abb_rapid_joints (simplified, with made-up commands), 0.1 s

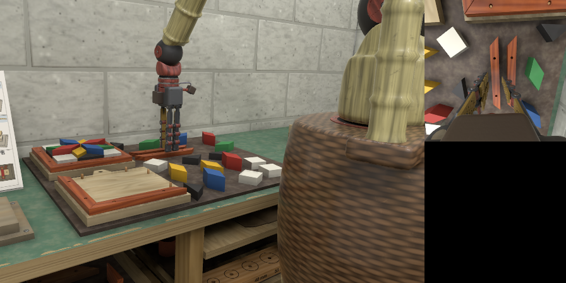R joints 4 35 32 75 0 36 -83, 692 -48 912, 0 0 -100, 98 -19 0, 34. Torso joints 343. Base. Camera -138 673 1186, 65 -73 -23, -74 -67 5
MoveAbsJ [4.3,35.3,31.6,75.5,-0.3,36.4,-83.3], v10, fine, tool0;
g_MoveTo 34.3;
Set_torso [343.3];
Set_base [0.0,0.0,0.0];

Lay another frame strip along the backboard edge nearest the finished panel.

MoveAbsJ [4.2,36.5,31.9,74.9,-0.3,35.4,-83.3], v100, fine, tool0;
Set_base [0.1,0.1,0.0];
